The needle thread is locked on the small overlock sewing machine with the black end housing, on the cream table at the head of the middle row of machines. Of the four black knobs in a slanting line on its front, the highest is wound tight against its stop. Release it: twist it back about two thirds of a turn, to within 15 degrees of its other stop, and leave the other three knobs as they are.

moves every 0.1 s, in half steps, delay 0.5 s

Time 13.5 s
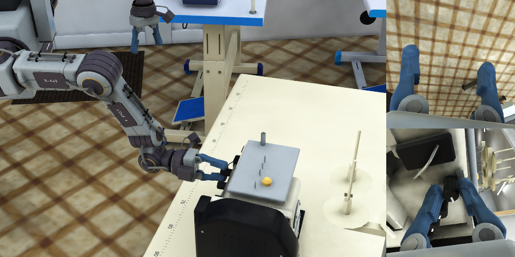C536 R510712498595501469503400507018e441649508 L458677593500599490426493433072e416606640

R500500500523500492500
R500500500563500479500
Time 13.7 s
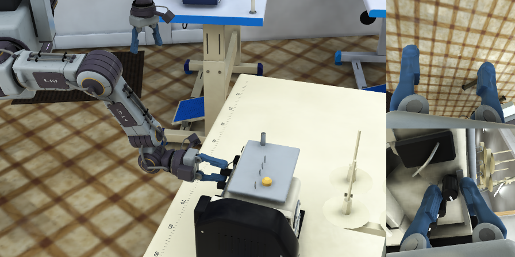C536 R510712497595500469503400508029e441649508 L458677593500599489426493433072e416606640

R500500500603500467500
R500500500627498458500
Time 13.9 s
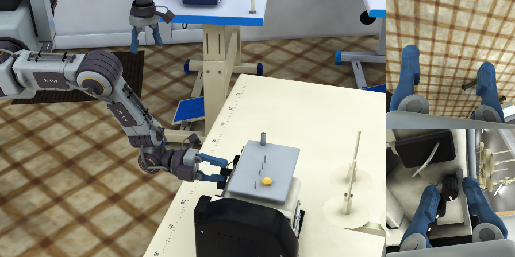C536 R510712497595500469503400508029e441649508 L458677593500599489426493433072e416606640

R500500500637498454500
R500500500638498453500
R500500500627500458500
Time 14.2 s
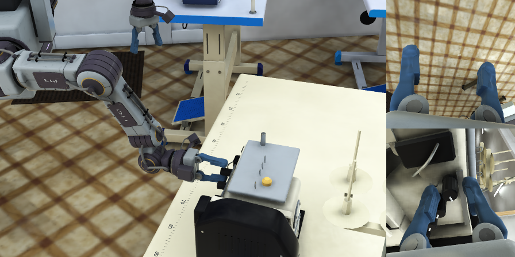C536 R510712497595500469501400503029e441649507 L458677593500599489426493433072e416606640

R500500500608500465500
R500498500576500476500e493508486
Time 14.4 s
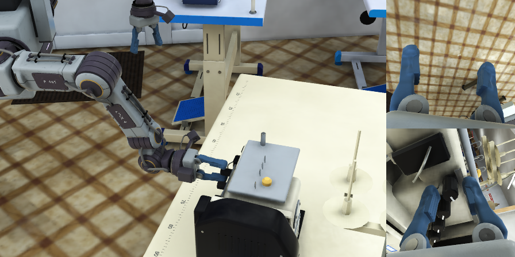C536 R510712497595500468492404474029e440649505 L458677593500599489426493433072e416606641

R500498500544498486500
hold
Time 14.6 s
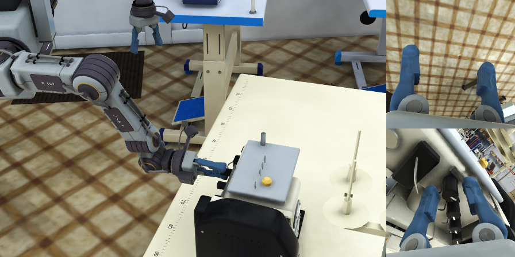C536 R510712497595500469480422441029e439650502 L458677593500599489426493433072e416606641

hold
R500500500502500499471
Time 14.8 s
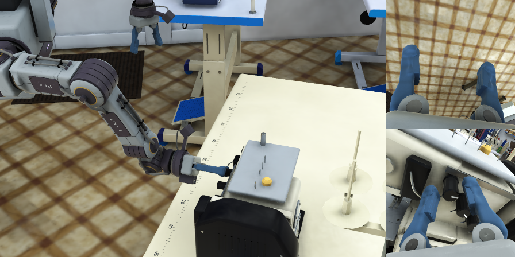C536 R510712497595500469473450418029e438651500 L458677593500599489426493433072e416606641

hold
hold
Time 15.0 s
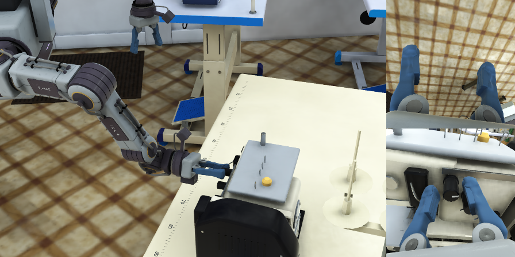C536 R510712497595500468470470409029e438652499 L458677593500599489426493433072e416606641

hold
hold
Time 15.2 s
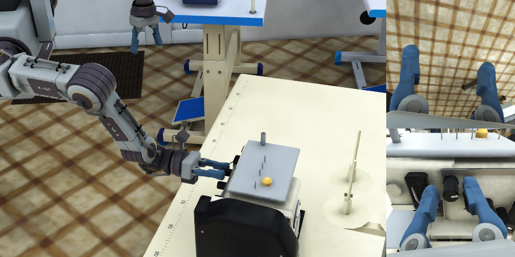C536 R510712497595500469470475408029e438651499 L458677593500599489426493433072e416606641

hold
hold
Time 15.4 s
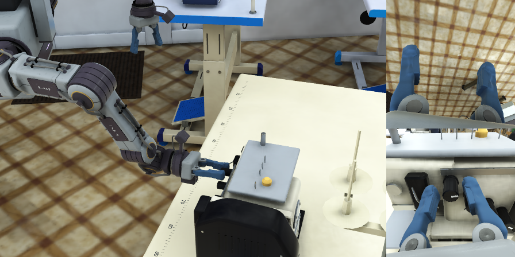C536 R510712497595500469470476408027e438651499 L458677593500599489426493433072e416606640

hold
R500500500475500507500
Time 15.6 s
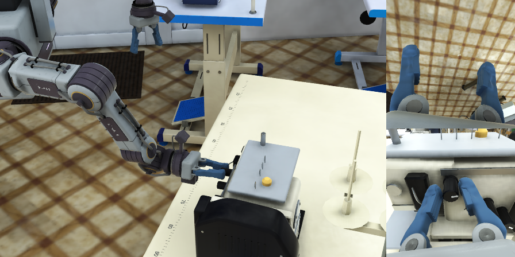C536 R510712497595500469470476408019e438651499 L458677593500599489426493433072e416606640

R500502500435500522500
R500502500395500534500
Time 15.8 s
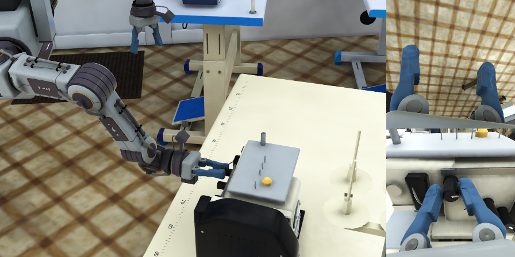C536 R510712497595500469470476408018e438651499 L458677593500599489426493433072e416606640

R500502500370500541500
R500500500359500545500
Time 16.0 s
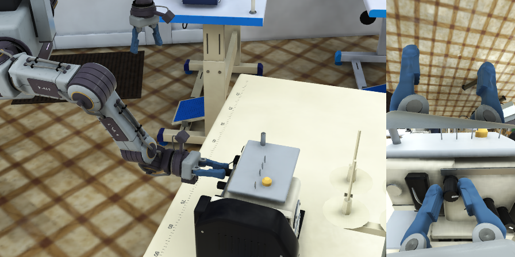C536 R510712497595500469470476408018e438651499 L458677593500599489426493433072e416606640

R499500498357500546500
R499500498369500544500
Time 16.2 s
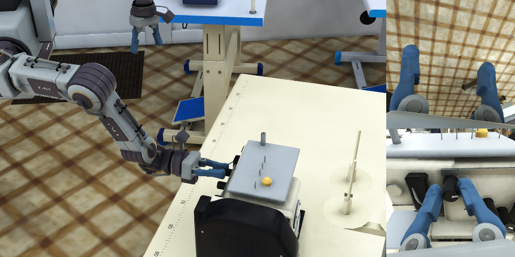C536 R510712497595500469470471409018e438651500 L458677593500599489426493433072e416606640

R499500498395500534500
R499498498427500522500
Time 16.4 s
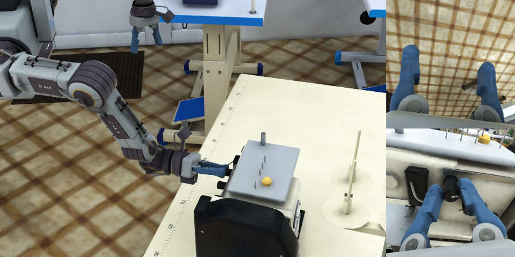C536 R510712498595500469475443422018e439650502 L458677593500599489426493433072e416606640

R499498498458500513500
R499498498479500506511
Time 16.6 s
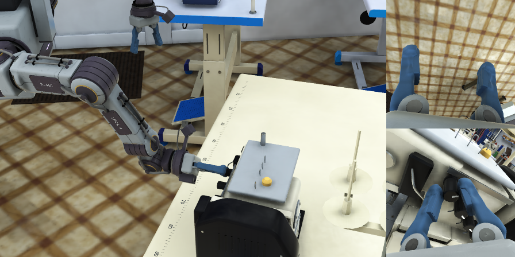C536 R510712498595500469483416449018e439649504 L458677593500599490426493433072e416606640

hold
hold
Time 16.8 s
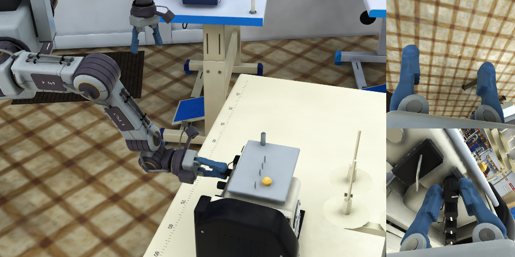C536 R510712498595500469495402482018e440649506 L458677593500599490426493433072e416606640

hold
hold
